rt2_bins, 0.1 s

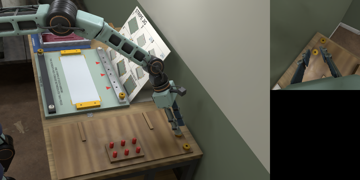R 782 -281 68, 41 -34 -85, -63 -78 1, 42. Base. Camera 241 -1023 943, 32 71 -63, 94 -32 12

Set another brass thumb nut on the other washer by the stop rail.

0 128 128 127 128 128 128 178 128 128 128
